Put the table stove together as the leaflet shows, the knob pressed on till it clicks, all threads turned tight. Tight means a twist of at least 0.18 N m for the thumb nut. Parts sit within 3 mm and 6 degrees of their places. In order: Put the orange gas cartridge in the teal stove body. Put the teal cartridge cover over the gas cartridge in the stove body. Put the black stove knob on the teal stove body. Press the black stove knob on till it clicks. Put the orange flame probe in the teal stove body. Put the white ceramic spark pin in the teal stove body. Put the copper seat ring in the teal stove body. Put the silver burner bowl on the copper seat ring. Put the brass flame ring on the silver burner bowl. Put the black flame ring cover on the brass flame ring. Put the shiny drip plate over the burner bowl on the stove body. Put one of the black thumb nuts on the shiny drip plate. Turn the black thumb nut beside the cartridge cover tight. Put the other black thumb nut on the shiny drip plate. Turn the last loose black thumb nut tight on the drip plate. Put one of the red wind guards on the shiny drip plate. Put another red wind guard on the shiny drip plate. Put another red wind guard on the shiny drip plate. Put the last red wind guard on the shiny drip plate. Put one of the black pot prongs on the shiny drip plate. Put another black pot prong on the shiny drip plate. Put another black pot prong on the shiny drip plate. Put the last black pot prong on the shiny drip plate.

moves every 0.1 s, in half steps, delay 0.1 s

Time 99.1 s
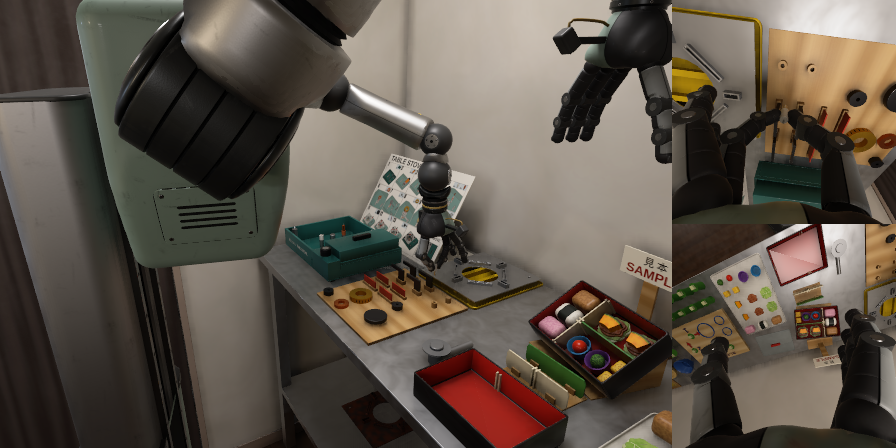C521 R589527389500600500481500598126t500425645i523574647m500574647r477574647e537447331 L558621503507600502413507451004t500512644i523421645m500490646r477417643e491517528

L410468593501500502500r500503501
L412468592
L412468592
L410470593r500503501
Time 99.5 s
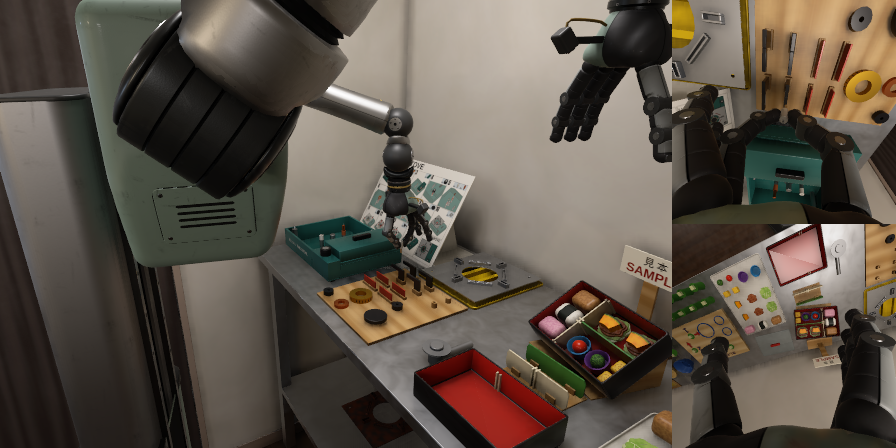C521 R589527390500600500481500598126t500425645i523574647m500574647r477574647e537447331 L539614524507600503413507451004t500512644i523422645m500490646r477420644e467514535

L413470590
L415472586
L420478580
L428488573
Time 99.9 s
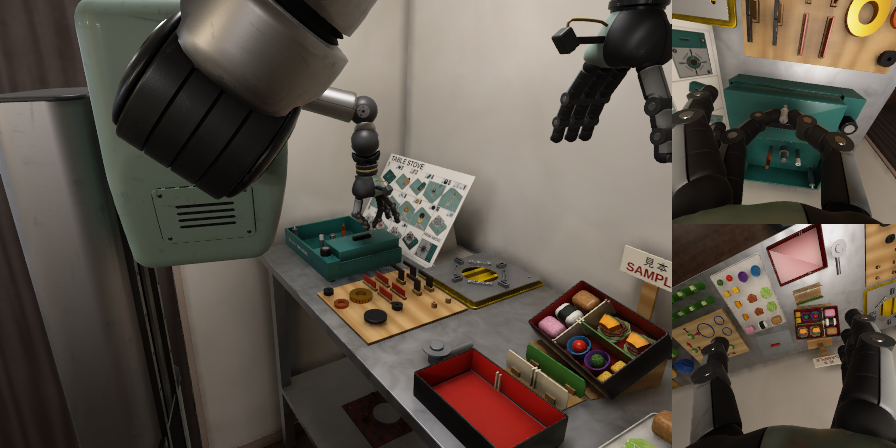C521 R589527390500600500481500598126t500425645i523574647m500574647r477574647e537447331 L523609541507600503413507451004t500512644i523422645m500490646r477422645e451512536

L433498569
L431512570503502501500
L426522576
L420530582e472506494
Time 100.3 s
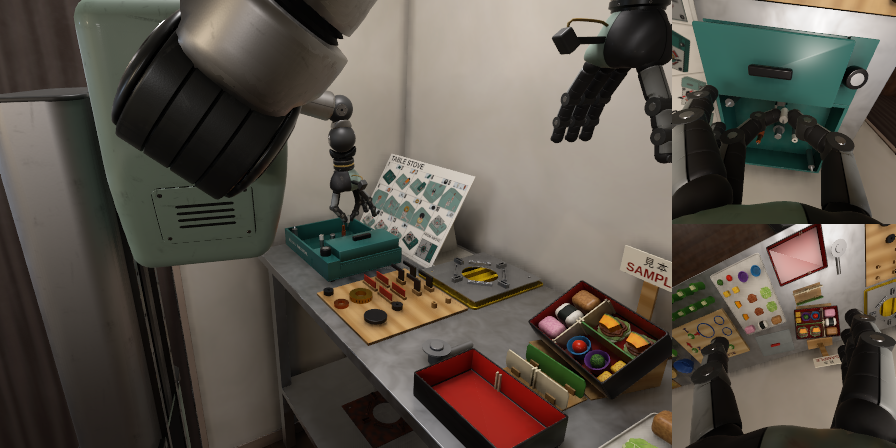C521 R589527389500600500481500598126t500425645i523574647m500574647r477574647e537447331 L506611560506600503412507452004t500512644i523422645m500490646r477422645e437512534

L418532586e482508495
L427534575e493506497
L442534558
L465534534
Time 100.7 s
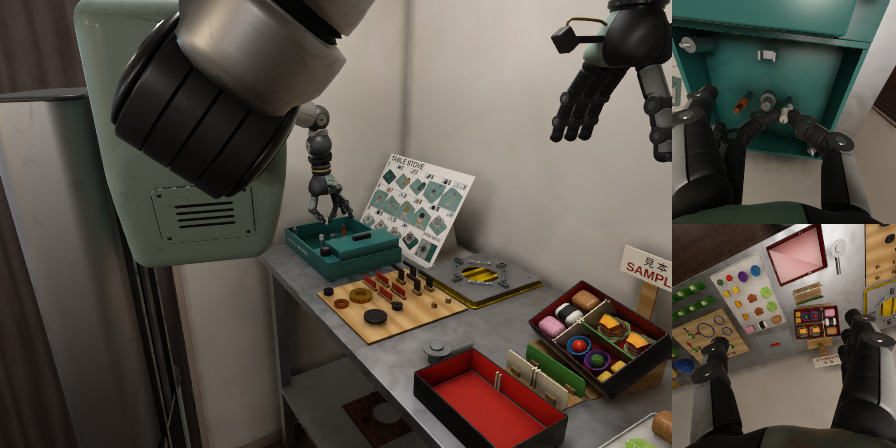C521 R588527390501600500481501598126t500425645i523574647m500574647r477574647e537447331 L490620577506600503412507452004t500512644i523422645m500490646r477422645e434513534

L484532513
L496520500
hold
hold
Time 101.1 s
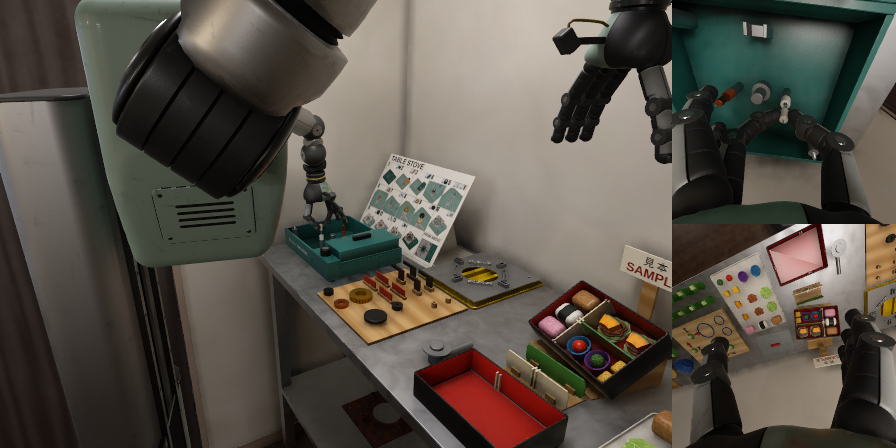C521 R589528389500600500481500598126t500425645i523574647m500574647r477574647e537447331 L489624579506600504412507452004t500512644i523422645m500490646r477422645e436513534

hold
L498498497
L499500498501500497500
L499504498
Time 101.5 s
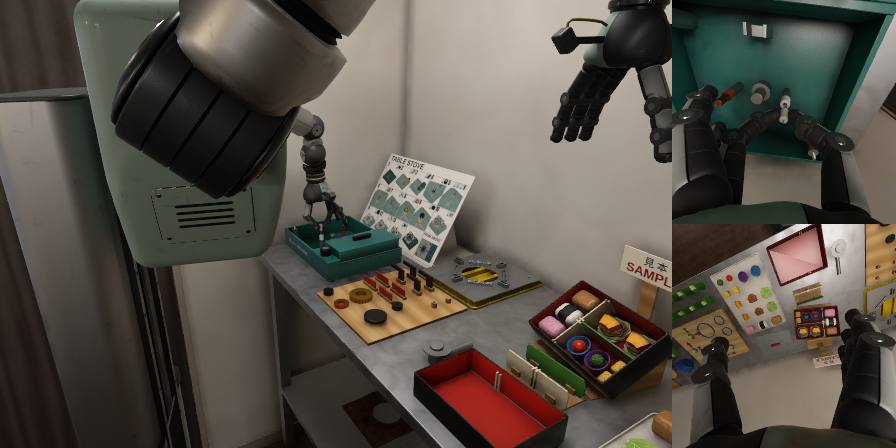C521 R589527390500600500481500598126t500425645i523574647m500574647r477574647e537447331 L489625579507600504413508452004t500512644i523422645m500490646r477422645e435513534

L498508497
L498508497
L498508497
L499508498
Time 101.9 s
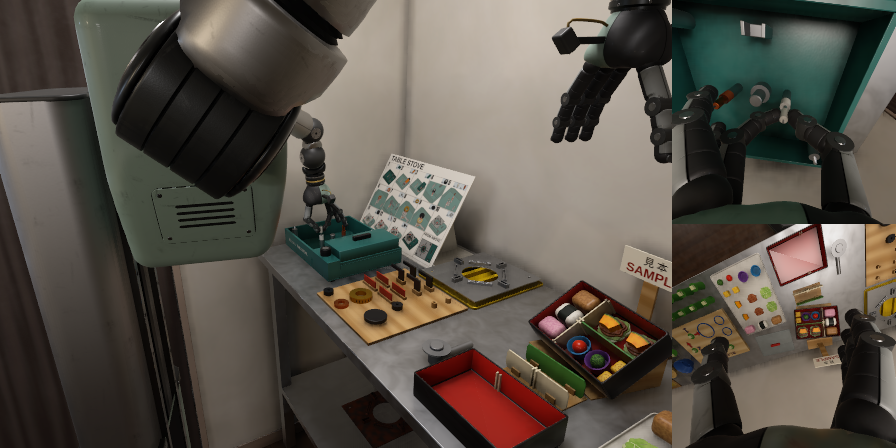C521 R589527390500600500481500598126t500425645i523574647m500574647r477574647e537447331 L489627579507600504413508452004t500512644i523422645m500490646r477422645e436514534

L499508498
L498508497
L498506497
hold
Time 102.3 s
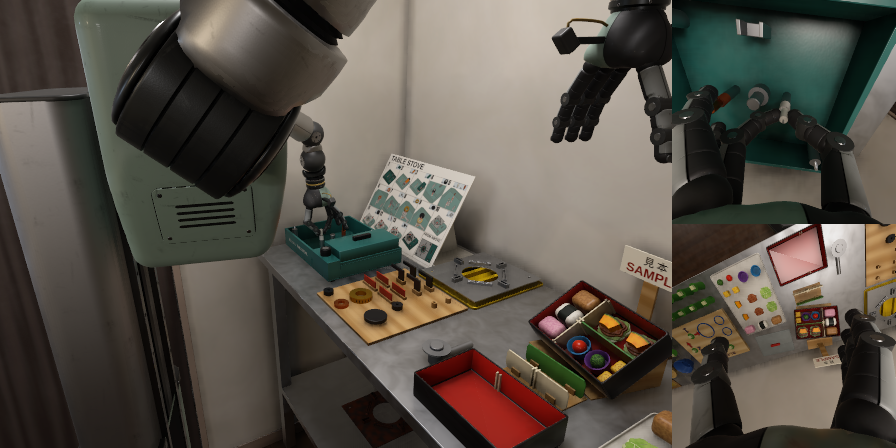C521 R589527390500600500481500598126t500425645i523574647m500574647r477574647e537447331 L489629579507600504413508452004t500512644i523422645m500490646r477422645e438514534

hold
L499498498t500492497m500512495
L499496498t500498499m500503499
Lt500501500m500499500
hold
Lt500501500
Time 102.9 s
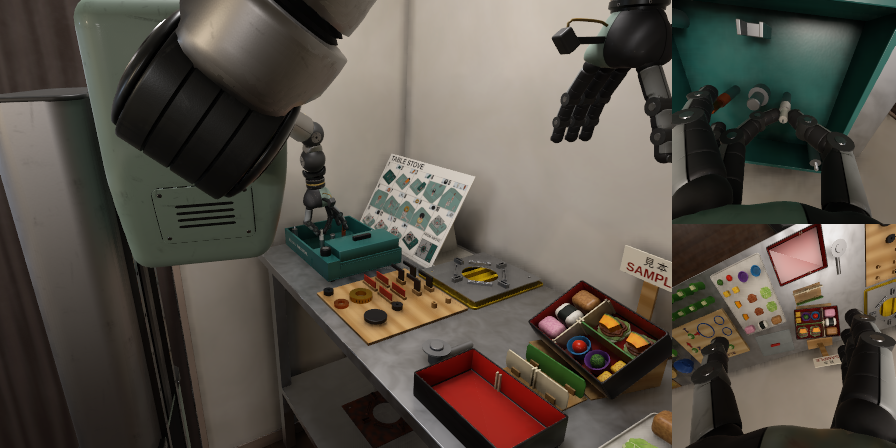C521 R589527390500600500481500598126t500425645i523574647m500574647r477574647e537447331 L489629579507600504413508452006t500513645i523422645m500488647r477422645e438514534

Lt500501500m500500499
Lt500504500m500497500
L498494497t500506500i500490495m500494500r500490495
L498482497i500486492r500486492
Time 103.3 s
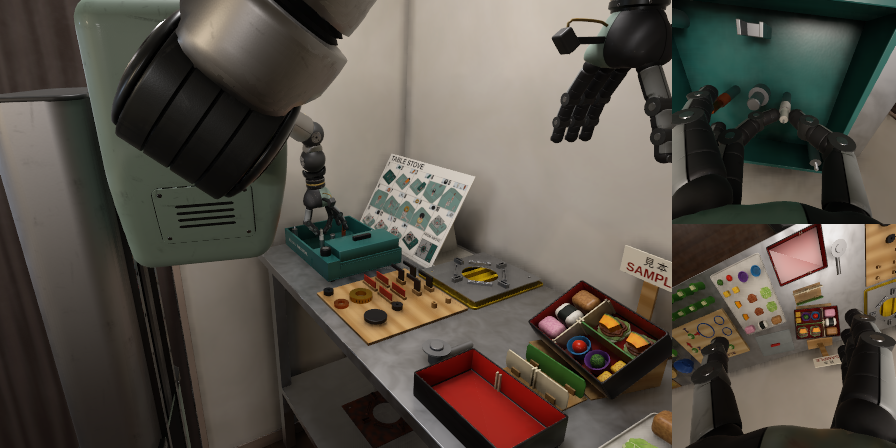C521 R589527389500600500481500598126t500425645i523574647m500574647r477574647e537447331 L489629579507600504413508452011t500515645i523422645m500487646r477422645e437514534

L498470497t500503500i500486492m500497500r500486492
L500468496i500487492r500487491
L501472497i500490493r500490493
L499482498i500491493r500492494
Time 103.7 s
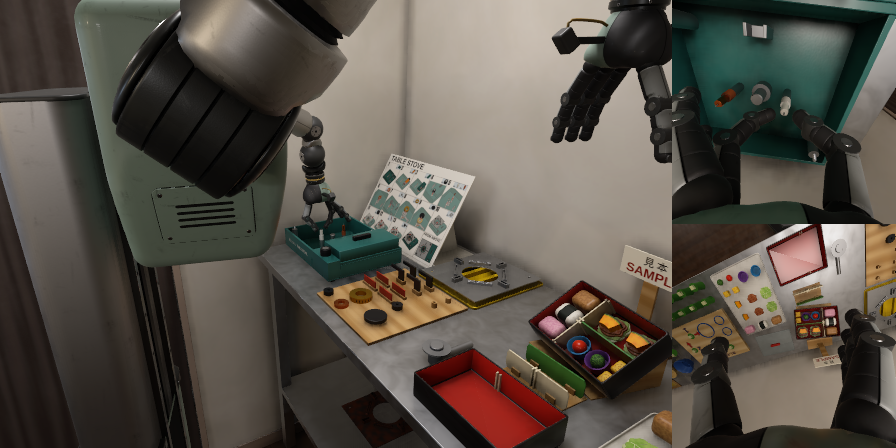C521 R589527389500600500481500598126t500425645i523574647m500574647r477574647e537447331 L489623579508600504413509452019t500519645i523404635m500483647r477405635e434513534

Lr500494495
hold
L498498497
Li500497497
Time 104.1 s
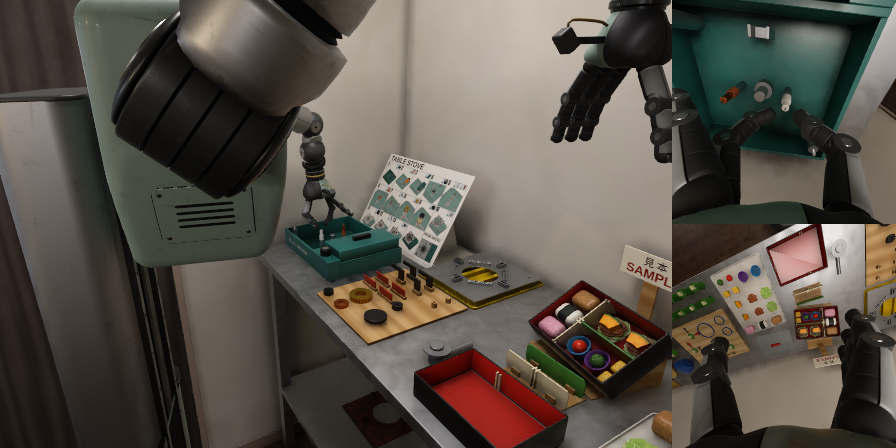C521 R589527390500600500481500598126t500425645i523574647m500574647r477574647e537447331 L489622579507600504413508452019t500519645i523400631m500483647r477398629e434513534

Lt500508503i500497497m500492503
Lt500526506m500474505
Lt500542504m500455503
Lt500548498i500496497m500453497
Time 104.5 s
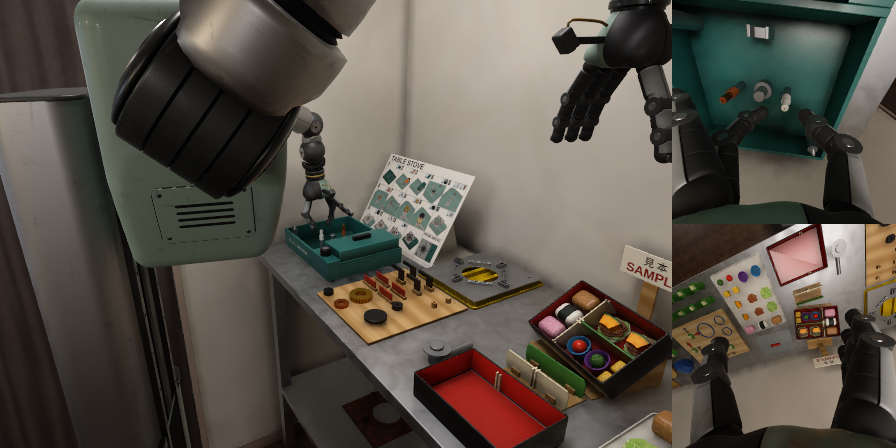C521 R589527389500600500481500598126t500425645i523574647m500574647r477574647e537447331 L489622579507600504413508452060t500538650i523400631m500460652r477398629e434513534

Lm500466495
Lt500523494i500498498
hold
hold
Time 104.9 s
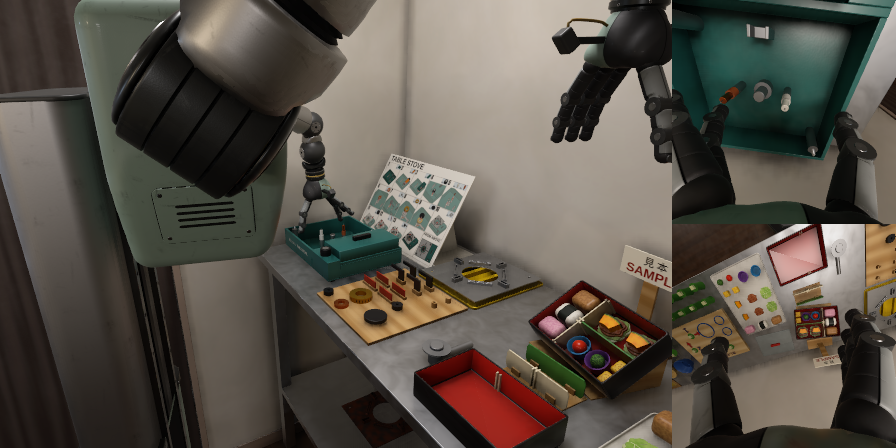C521 R589527390500600500481500598126t500425645i523574647m500574647r477574647e537447331 L489622579507600504413508452126t500573646i523397629m500427647r477398629e434513534

L500486496t500501499m500501499
L501474490500504500500t500496500m500505500
L500472478500512500500t500492500m500508500
L503478467501520502500t500490500m500510500
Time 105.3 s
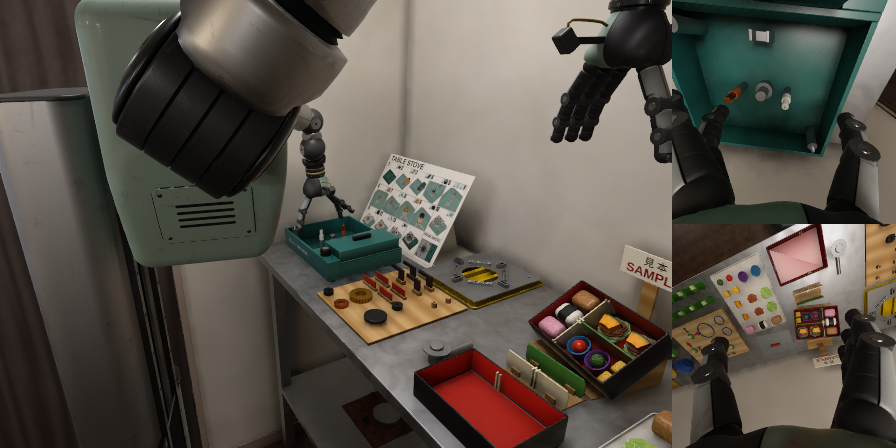C521 R589527390500600500481501598126t500425645i523574647m500574647r477574647e537447331 L489618577508600503411508456121t500570645i523397629m500431647r477398629e431512533

L505482456501528502500t500490499m500510499
L506484446501534502500t500491499m500510499e481504493
L509484437502540503500t500493500m500510500
L511484429502544503500t500494500m500511500
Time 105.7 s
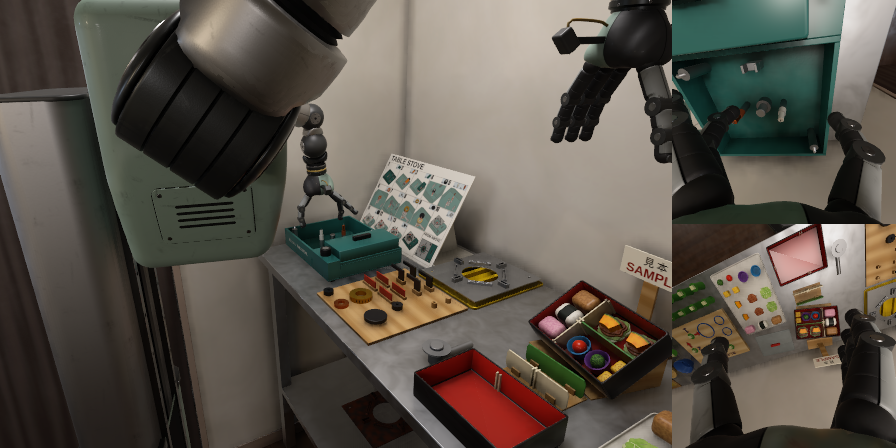C521 R589527389500600500481500598126t500425645i523574647m500574647r477574647e537447331 L490616568507600503403508475099t500560645i523397629m500443646r477398629e428512532

L511484424502548503500t500494500m500511500
L508486424501548502500t500493500m500512496
L510490427499546503500t500492500m500512492
L510494427500546504500t500492500m500511488
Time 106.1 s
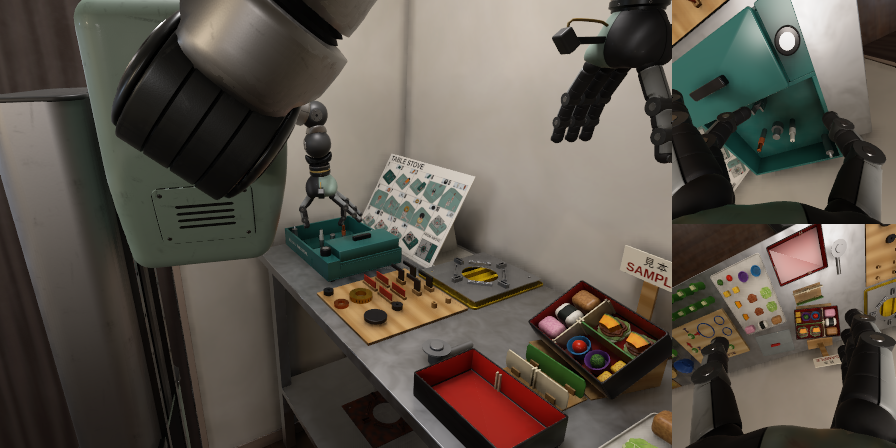C521 R589527389500600500481500598126t500425645i523574647m500574647r477574647e537447331 L493613552506600503401506510079t500554645i523397629m500457645r477398629e424512530

L512498426502546503500t500491498m500510488e507504500
L510502427499546503500t500491494m500503493
L512504426499548503500t500491492m500503496
L509506425499548503500t500491489m500501498
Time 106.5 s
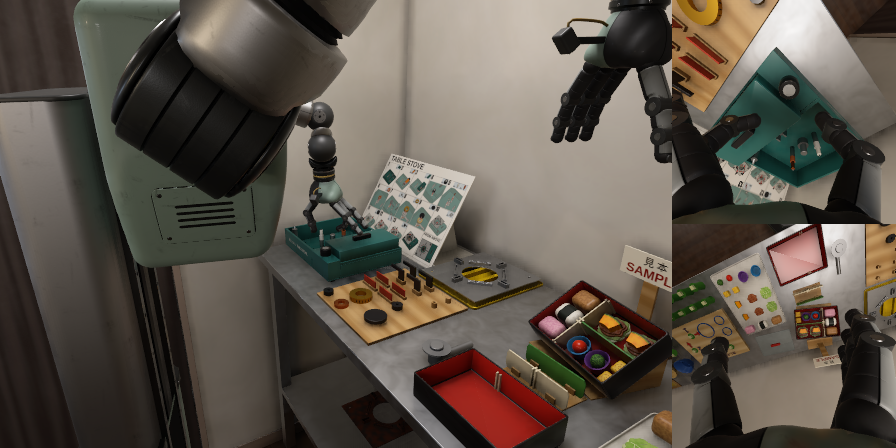C521 R589527390500600500481501598126t500425645i523574647m500574647r477574647e537447331 L496613535504600502413502549057t500542641i523397629m500468632r477398629e426512531

L509504425499548503500t500492489
L511504424501548502500t500497494
L511506424501546502500t500498496
L511510424499548503500t500499497
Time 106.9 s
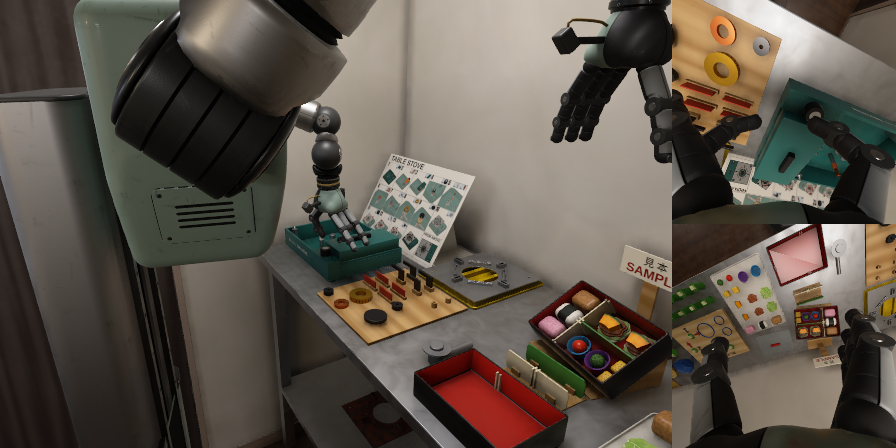C521 R589527389500600500481500598126t500425645i523574647m500574647r477574647e537447331 L498615519503600502435501576048t500535631i523397629m500469631r477398629e431512533

L510516427499548503500t500499501m500502500
L510522427499546503500t500498502i500503502m500506498r500502502
L509532430499546503500t500499500i500501500m500499500r500499500
L510540434499544503500i500499499m500498500
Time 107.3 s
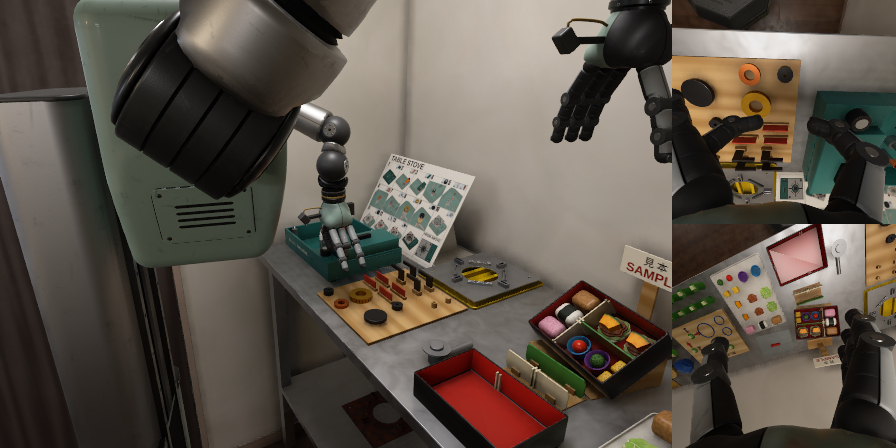C521 R589527389500600500481500598126t500425645i523574647m500574647r477574647e537447331 L500620503501600501466500594043t500533631i523400631m500472630r477398630e443514535

L509548440500538500500
L505550449500532500500i500499500
L501554461500526500500e563518498
L503552475500516500500i500501501e553516497
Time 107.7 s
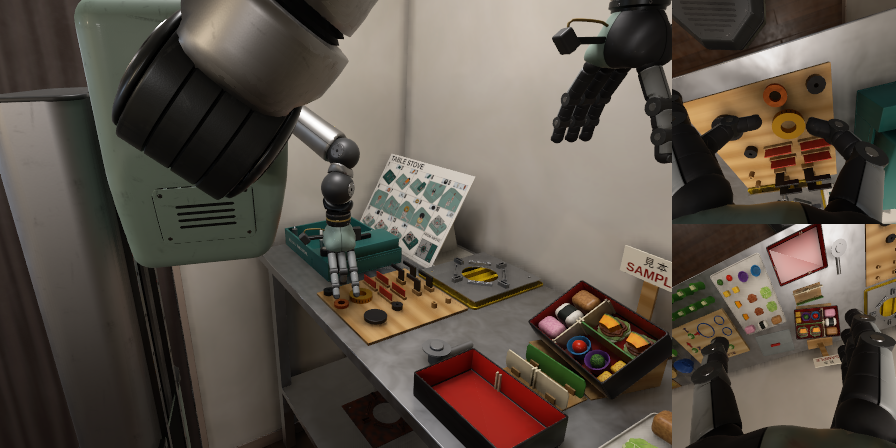C521 R589527389500600500481500598126t500425645i523574647m500574647r477574647e537447331 L502632492500600500491500600046t500533629i523397629m500469630r477397629e458518536

L503548486500508500500
L497540495
L496530498i500498498
L496520498
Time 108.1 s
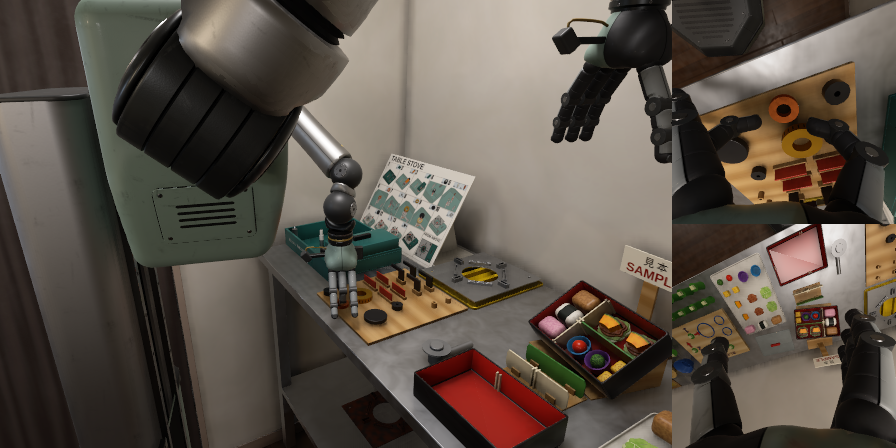C521 R589527390500600500481500598126t500425645i523574647m500574647r477574647e537447331 L502640491500600500494500600046t500533629i523400632m500469630r477397629e463521535

hold
L499500498
hold
hold
Li500497497
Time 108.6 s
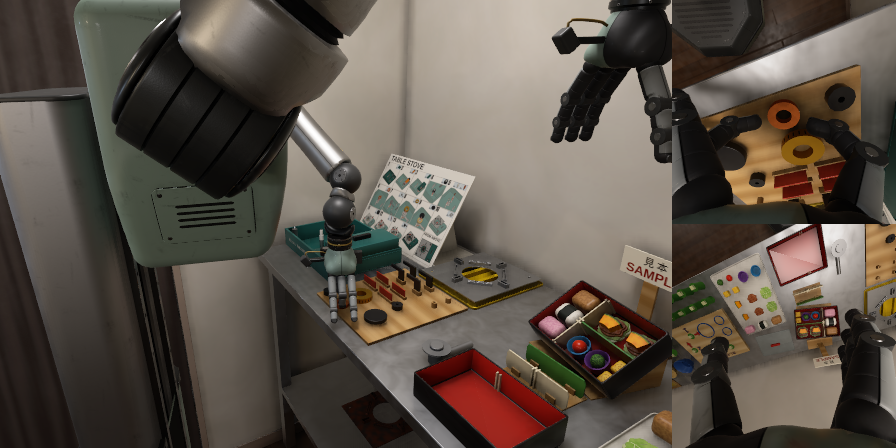C521 R589527389500600500481500598126t500425645i523574647m500574647r477574647e537447331 L502642491500600500494500600046t500533629i523400631m500469630r477397629e464522535

hold
L501506497
L501518497497500499500
L501520497
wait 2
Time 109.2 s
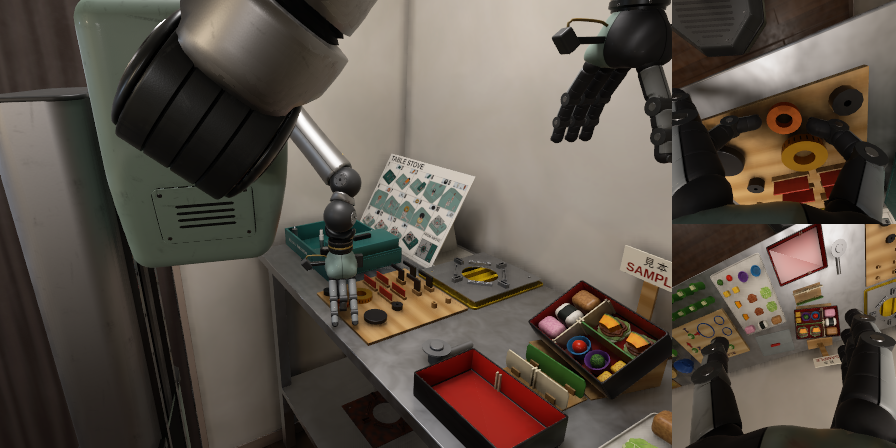C521 R589527389500600500481500598126t500425645i523574647m500574647r477574647e537447331 L503645490500600499494501600046t500533629i523400631m500469630r477397629e465524534

hold
Li500498498m500501500
Lt500497499m500505500
hold
Lt500497500m500505500
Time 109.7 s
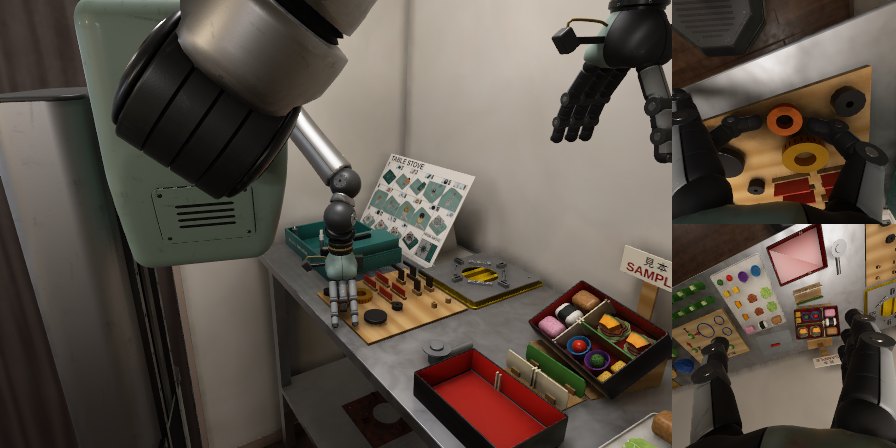C521 R589527389500600500481500598126t500425645i523574647m500574647r477574647e537447331 L503645490500600499494501600041t500531629i523401632m500472630r477397629e465524534

Lt500495500i500497497m500505500
Lt500495500m500505500
Lt500495500m500505500
Lt500496500m500505500
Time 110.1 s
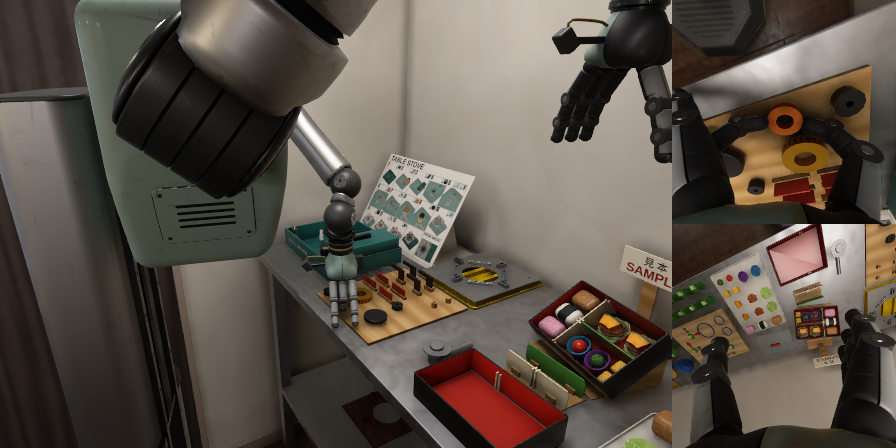C521 R589527390500600500481500598126t500425645i523574647m500574647r477574647e537447331 L503645490500600499494501600032t500527629i523401632m500477630r477397629e465524534

Lt500501500m500501500
Lt500500499i500498498m500503498r500502502
L499500498t500499498i500501500m500505497r500505505
Lt500496499i500502502m500506498r500506505
Lt500496499i500502502r500506505
Li500501501r500506504
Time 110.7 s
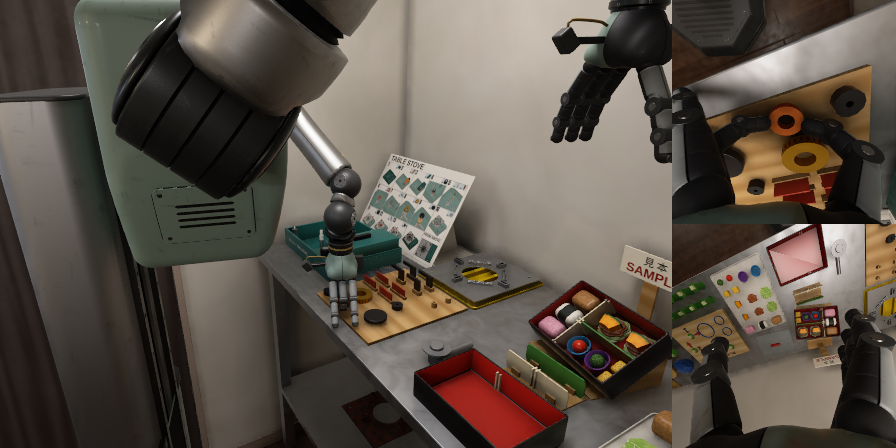C521 R589527389500600500481500598126t500425645i523574647m500574647r477574647e537447331 L503646490500600499494501600029t500527629i523405636m500479630r477402634e465524534

Li500501501r500506504
L499496498r500506504
L499476498i500501501r500507504
L497452499t500496499m500505499r500507504
L497434507500502500500t500495498i500501501m500506498r500506504
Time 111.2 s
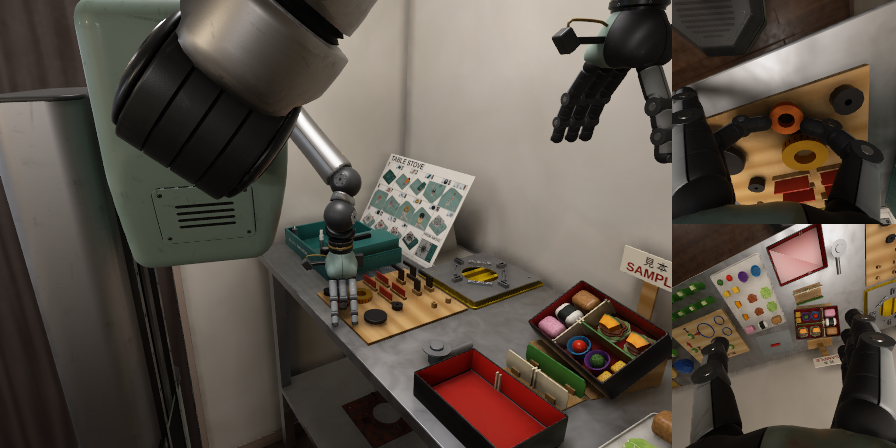C521 R589527390500600500481500598126t500425645i523574647m500574647r477574647e537447331 L503642490500600499494501600028t500526629i523406636m500480630r477410638e462522535

L497426521500504500500i500502502m500507497r500505503
L495434548500506500500t500495498i500503502m500508497r500505503
L495442577500510500500i500504502r500507504
L494448594500512500500
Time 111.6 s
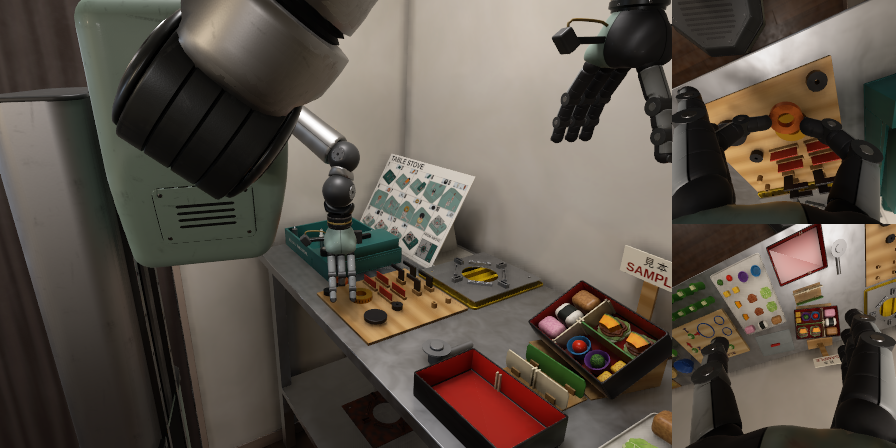C521 R589527389500600500481500598126t500425645i523574647m500574647r477574647e537447331 L502628498500600499498501600028t500526629i523410639m500480631r477416642e449515536

L492448603501514502500
L493460607503514501500r500503501
L492472610502514499500
L493480614500514500500
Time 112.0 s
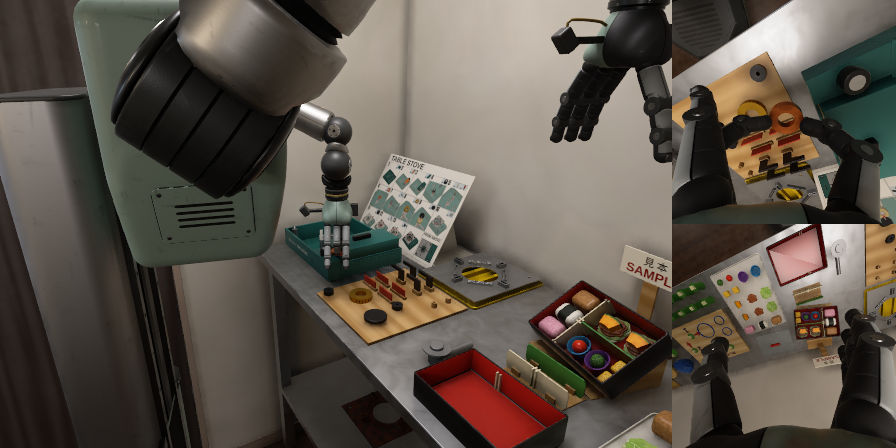C521 R589527390500600500481500598126t500425645i523574647m500574647r477574647e537447331 L501619522500600499508501600028t500526629i523415643m500480631r477421645e436512534

L491482620501516502500e492502495
L491488620503516501500e504504500
L492490621502516499500e514504503
L491494622502518499500
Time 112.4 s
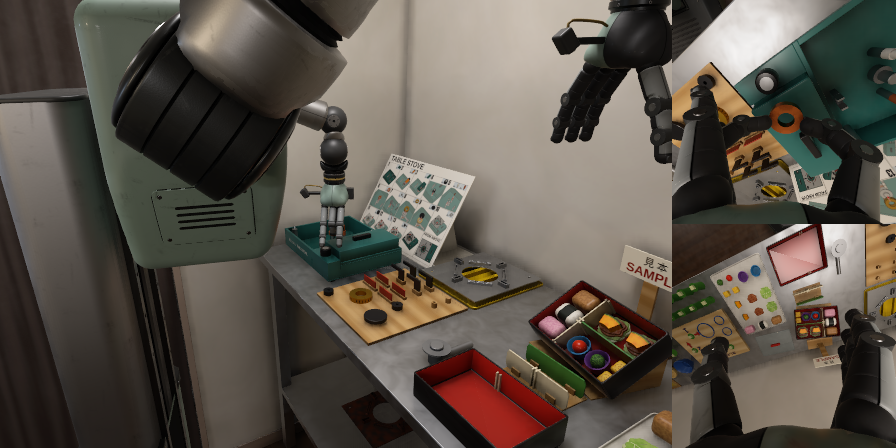C521 R589527390500600500481500598126t500425645i523574647m500574647r477574647e537447331 L500616548500600499520501598028t500526629i523416643m500480631r477422645e435512534

L493496619503516501500
L493496611503514501500
L493498597503514501500
L493512574503510501500
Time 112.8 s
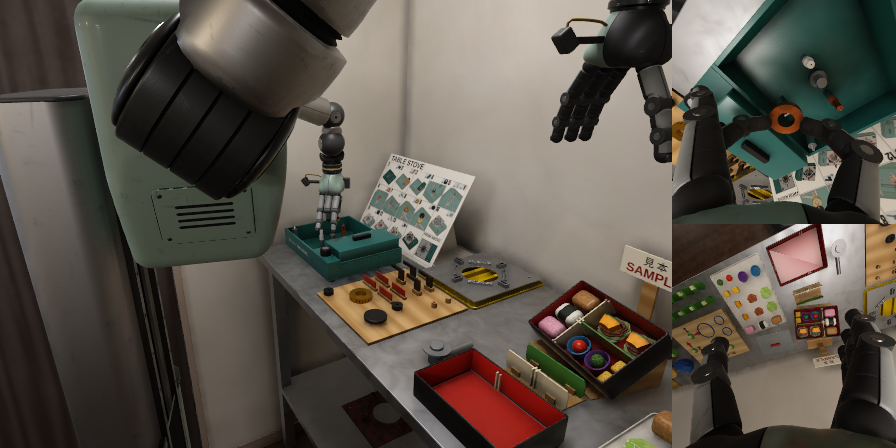C521 R589527390501600500481500598126t500425645i523574647m500574647r477574647e537447331 L499616571500600499530501595028t500526629i523416643m500480631r477422645e442513535

L495528548503506501500
L497550525
L497566507
L497558499502502499500
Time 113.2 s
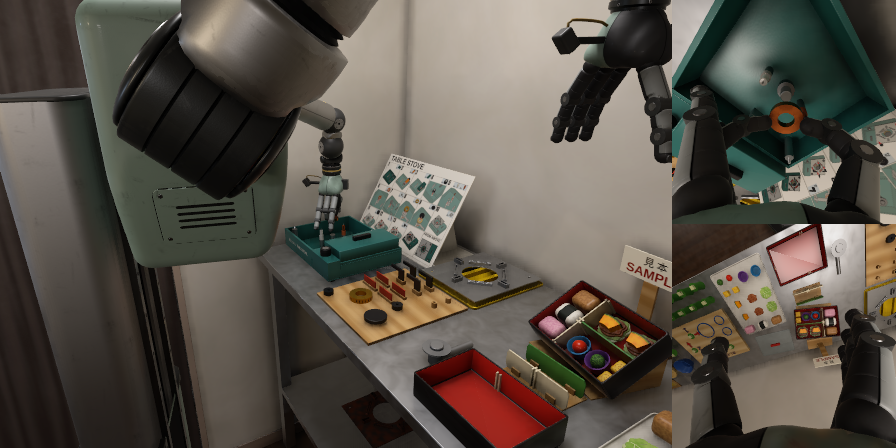C521 R589527390501600500481500598126t500425645i523574647m500574647r477574647e537447331 L498625583500600499535501594028t500526629i523416643m500480631r477422645e454517536

L498540497e525510498
L498518497502500499500
hold
hold
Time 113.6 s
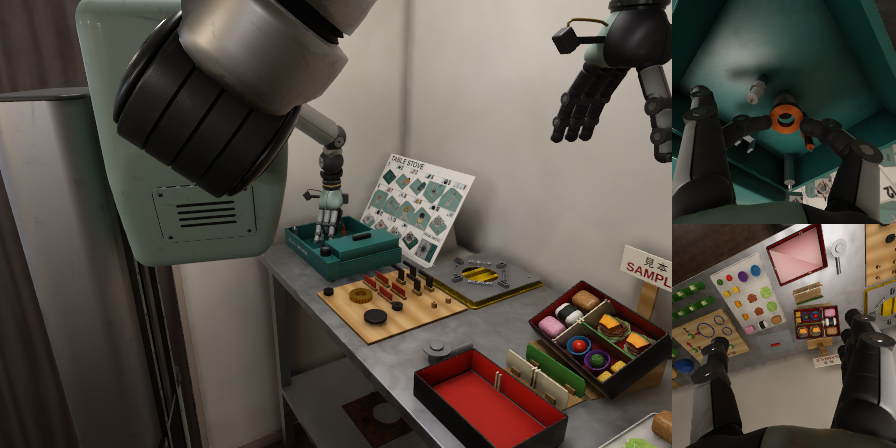C521 R589527390500600500481500598126t500425645i523574647m500574647r477574647e537447331 L498633583500600500536500593028t500526629i523416643m500480631r477422645e456518536

hold
hold
hold
L499498498501500502500
L498500497500500504500
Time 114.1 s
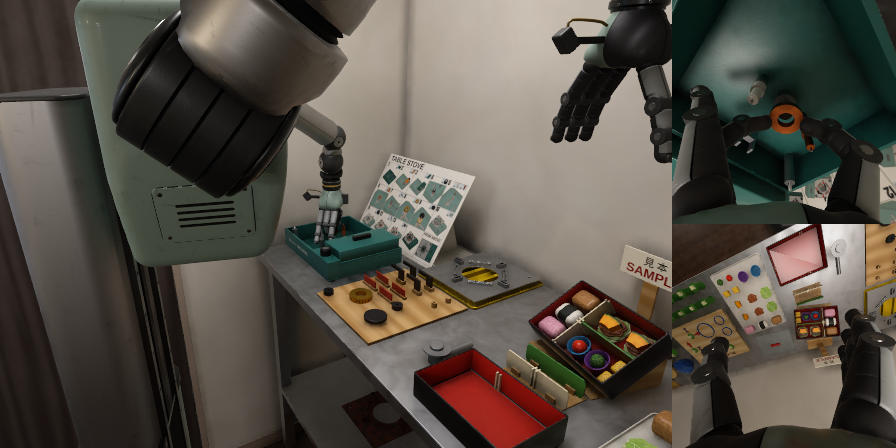C521 R589527390500600500481500598126t500425645i523574647m500574647r477574647e537447331 L498633583500600500536500593028t500526629i523416643m500480631r477422645e457518536

L498504497498500504500
L500506496
L498508497
L498508497
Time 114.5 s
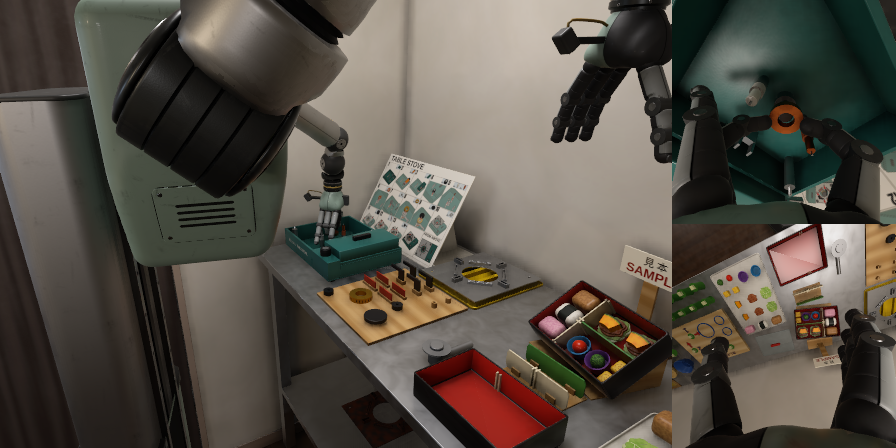C521 R589527389500600500481500598126t500425645i523574647m500574647r477574647e537447331 L498634583498600499536502593028t500526629i523416643m500480631r477422645e459520535

L499508498
L499508498
L498508497
L498508497
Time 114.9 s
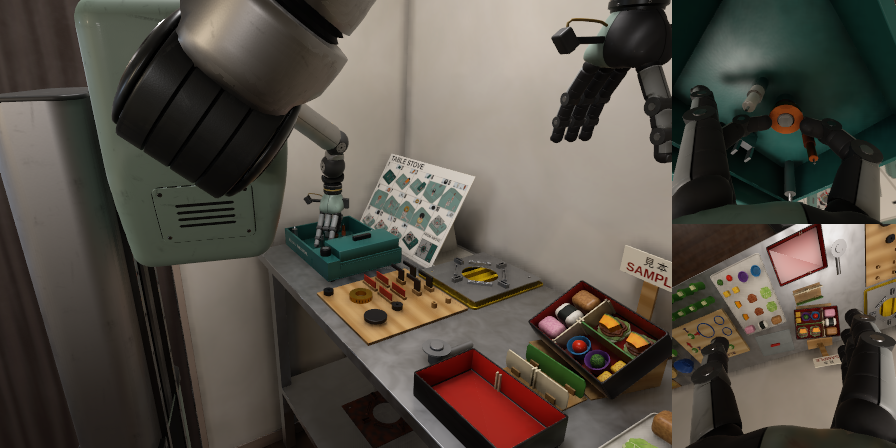C521 R589527389500600500481500598126t500425645i523574647m500574647r477574647e537447331 L498637583498600499536502593028t500526629i523416643m500480631r477422645e461521535

L499508498
L499508498
L498508497
L498506497
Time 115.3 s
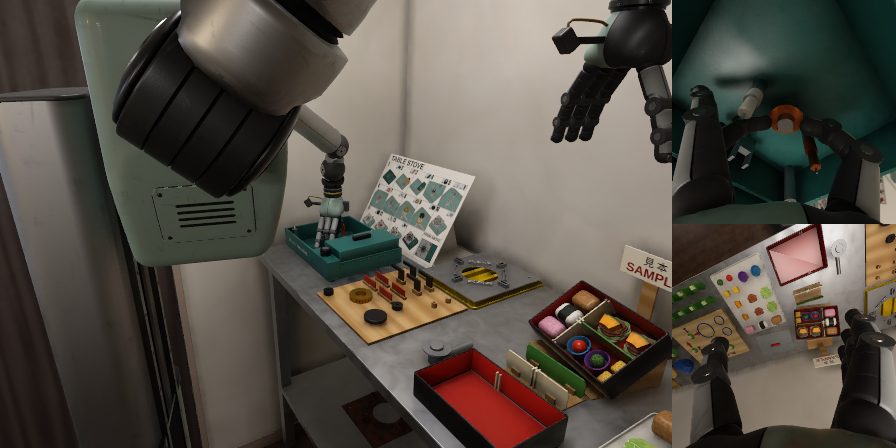C521 R589527389500600500481500598126t500425645i523574647m500574647r477574647e537447331 L498639583498600499536502593028t500526629i523416643m500480631r477422645e462522535

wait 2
Lt500497499i500497498m500506497
L499496498t500499500i500499499m500502500
Lt500501500i500499500m500499500
hold
Lt500502500m500498500
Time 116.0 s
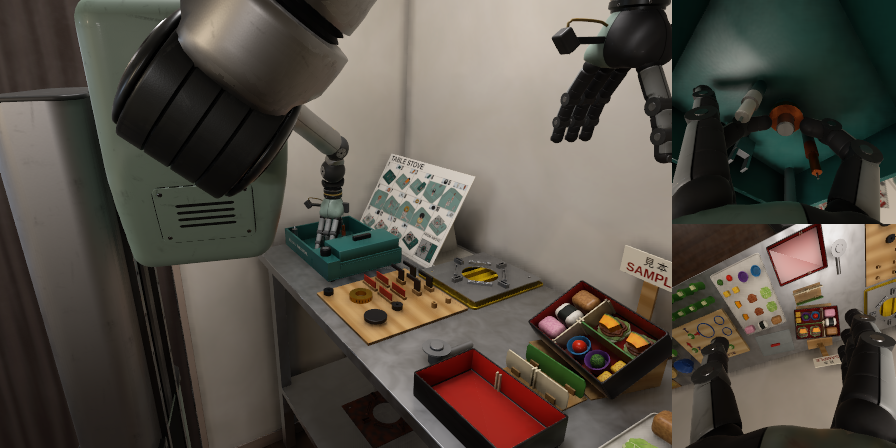C521 R589527390500600500481500598126t500425645i523574647m500574647r477574647e537447331 L498640583498600499536502593028t500526629i523417644m500479631r477422645e462522535

Lt500502500
Lt500504500i500496498m500495500r500495498
L498492497t500506500i500490493m500492500r500486492
L498476497t500507501i500488491m500491500r500483491
